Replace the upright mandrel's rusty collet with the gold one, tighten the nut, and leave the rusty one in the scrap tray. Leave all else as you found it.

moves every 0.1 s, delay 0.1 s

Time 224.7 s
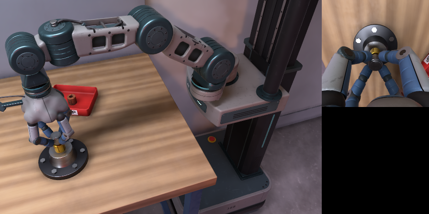C543 R428653382500600500543500590027t500477657i523500657m500523658r477500657e491593417

R500500501500461500500
R500500501500447500500i501500500m500503500r499500500
R500499500500440500500r499500500
R500500500500439500500t500499500i501500500r499500500
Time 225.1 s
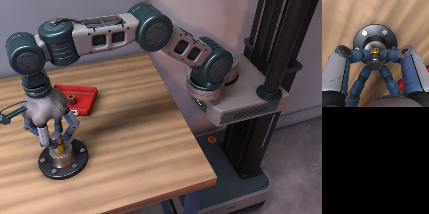C543 R428653382500600501474500597034t500474657i526500657m500527658r475500657e491591417

R500500500499439500500
R500500501500439500500m500500499r499500500
R500499501500439500500
R500499499500439500500
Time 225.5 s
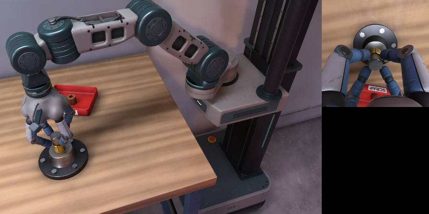C543 R428653382500600500408500540035t500473657i527500657m500527657r473500657e490588419

R499500500500440499500
R500500500500440499500e498500502
R500500500500439500500
R501500500500439500500
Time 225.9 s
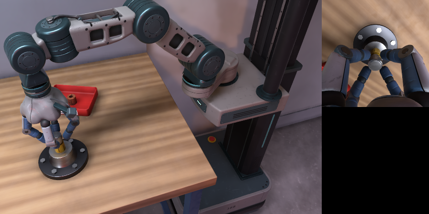C543 R428653382500600500411500454035t500473657i527500657m500527657r473500657e489588420

R500500501500439500500
R499500501500439500500
R500500500500439500500
R500500500500440500500
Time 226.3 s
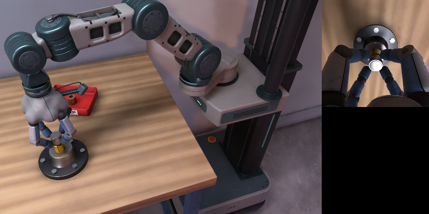C543 R428653382500600500481500402035t500473657i527500657m500527657r473500657e488586423

R500500500500440500500
R500499500500439500500
R500499500500439500500
R500500500500439500500
